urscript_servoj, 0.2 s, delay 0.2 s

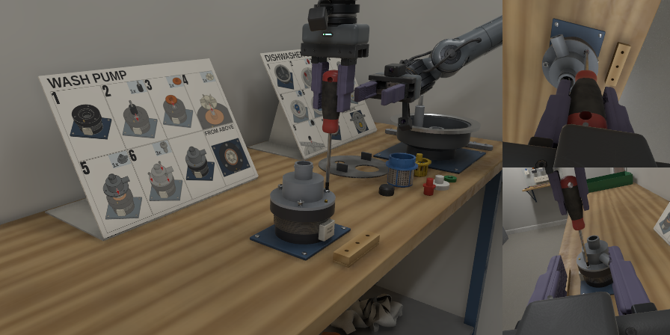R joints 54 71 -88 103 -6 56 51, 415 -186 217, 0 100 -6, 100 0 0, 46. L joints 109 9 -107 108 -71 14 100, 398 -1 231, 0 0 -100, -100 -5 0, 33. Torso joints 586. Base. Camera -4 689 374, 61 -73 -31, -77 -64 0
servoj([0.9353, 1.2439, -1.5369, 1.7991, -0.0990, 0.9789, 0.8864]) # right
rq_move(131) # right
servoj([1.8989, 0.1653, -1.8761, 1.8791, -1.2380, 0.2360, 1.7521]) # left
rq_move(166) # left
set_torso([0.586])
set_base([0.000, 0.000, 0.0000])

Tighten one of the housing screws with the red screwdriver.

servoj([0.9346, 1.2438, -1.5376, 1.7985, -0.0986, 0.9792, 0.8853]) # right
servoj([1.9611, 0.1383, -1.9599, 1.8868, -1.1420, 0.2705, 1.0465]) # left
rq_move(255) # left
set_base([0.000, 0.000, -0.0001])
